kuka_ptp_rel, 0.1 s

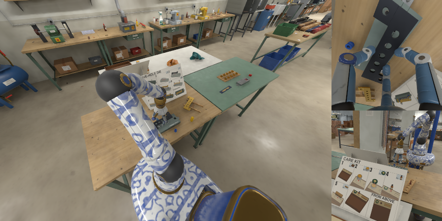R joints -9 36 -59 125 47 44 -67, 345 -238 98, 1 -1 -100, 97 -25 1, 43, tips 0 -35 150, 23 13 147, -24 13 147. Torso joints 591. Base. Camera -6 95 761, 44 -48 -76, -74 -68 0

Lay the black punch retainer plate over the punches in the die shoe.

PTP_REL {A1 0.11, A2 0.25, A3 0.19, A4 -0.07, A5 0.08, A6 -0.06, A7 0.07}
GRIP(27.7)
